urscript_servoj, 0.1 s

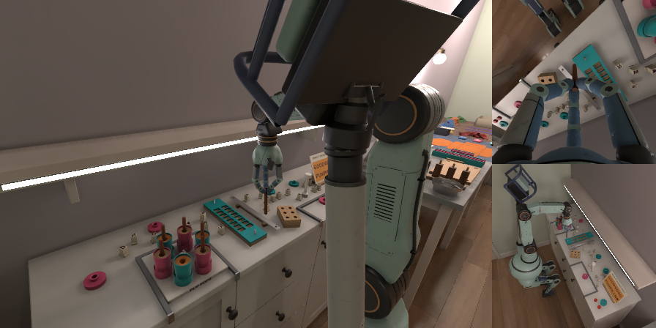R joints 0 -13 105 -2 79 -21, 337 -10 203, -6 -4 -100, 93 36 -7, 5, tips 0 -9 146, 11 6 146, -9 5 147. Torso joints 88. Base. Camera -148 510 573, 70 -61 -38, -64 -76 5
servoj([0.0036, -0.2303, 1.8338, -0.0372, 1.3707, -0.3694])
rq_move(245)
set_thumb([0.000, -0.009, 0.146])
set_index([0.011, 0.006, 0.146])
set_middle([-0.009, 0.005, 0.147])
set_torso([0.088])
set_base([0.000, 0.000, 0.0000])

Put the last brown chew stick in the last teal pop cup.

servoj([-0.1658, -0.2186, 1.7837, -0.0536, 1.4170, -0.2018])
rq_move(255)
set_thumb([0.000, -0.001, 0.142])
set_index([-0.001, 0.000, 0.140])
set_middle([0.002, -0.001, 0.140])
